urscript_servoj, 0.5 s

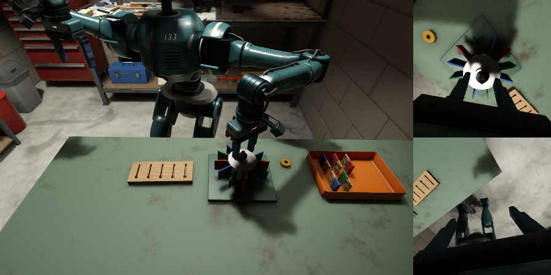R joints 123 43 -85 112 -57 106 -106, 344 -157 309, 0 0 -100, 0 -100 0, 110. L joints 101 89 -93 117 94 -97 86, 346 418 129, 0 0 -100, 85 -53 0, 49. Torso joints 340. Base. Camera 801 503 598, -67 -30 -67, -41 91 0
servoj([2.1428, 0.7585, -1.4814, 1.9503, -0.9884, 1.8426, -1.8479]) # right
rq_move(0) # right
servoj([1.7702, 1.5607, -1.6295, 2.0404, 1.6373, -1.6917, 1.4950]) # left
rq_move(142) # left
set_torso([0.340])
set_base([0.000, 0.000, 0.0000])

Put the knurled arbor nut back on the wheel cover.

servoj([2.1382, 0.7608, -1.4839, 1.9569, -0.9930, 1.8371, -1.8469]) # right
servoj([1.8954, 1.8001, -1.5899, 2.0278, 1.6395, -1.8652, 1.3761]) # left
set_torso([0.343])
